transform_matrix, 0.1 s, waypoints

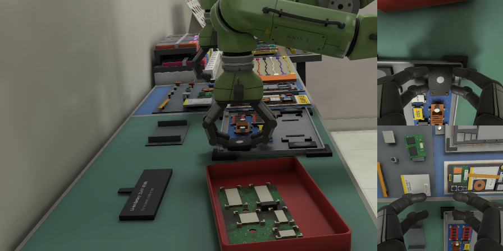R 484 -163 75, 0 0 -100, -100 2 0, 45, tips 19 -31 131, 18 30 131, -18 30 130, -18 -30 130. L 435 175 14, 3 3 -100, 100 -1 3, 41, tips 18 29 130, 18 -28 131, -18 -28 130, -18 28 129. Base. Camera 419 1044 324, 12 -95 -29, -99 -10 -8
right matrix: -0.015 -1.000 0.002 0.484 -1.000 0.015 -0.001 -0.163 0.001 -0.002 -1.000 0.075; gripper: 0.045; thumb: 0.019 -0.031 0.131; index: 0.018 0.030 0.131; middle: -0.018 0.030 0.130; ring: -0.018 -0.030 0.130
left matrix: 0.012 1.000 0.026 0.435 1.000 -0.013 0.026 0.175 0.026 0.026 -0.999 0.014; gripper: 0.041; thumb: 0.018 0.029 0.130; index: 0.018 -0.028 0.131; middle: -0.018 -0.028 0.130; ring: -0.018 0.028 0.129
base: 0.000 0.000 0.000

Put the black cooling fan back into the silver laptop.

right matrix: -0.015 -1.000 0.001 0.484 -1.000 0.015 -0.002 -0.162 0.002 -0.001 -1.000 0.075; index: 0.018 0.031 0.131; ring: -0.018 -0.031 0.130
left matrix: 0.012 1.000 0.017 0.434 1.000 -0.013 0.025 0.174 0.025 0.016 -1.000 0.010; gripper: 0.026; thumb: 0.018 0.026 0.131; index: 0.018 -0.020 0.128; middle: -0.018 -0.021 0.129; ring: -0.018 0.019 0.126
